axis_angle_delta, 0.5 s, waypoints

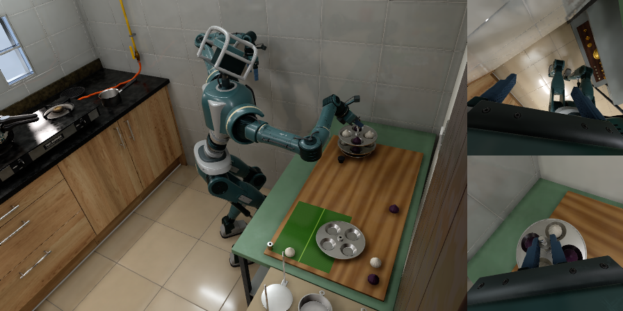R 582 -272 171, 70 -4 -71, -5 -100 0, 21. L 251 299 267, 0 0 -100, 0 -100 0, 110. Base. Camera -265 -1489 1143, 15 78 -61, 95 -27 -12

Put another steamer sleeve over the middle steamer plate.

right position: 0.0 0.0 -3.2; gripper: 1.5
base: 0.0 0.0 0.0
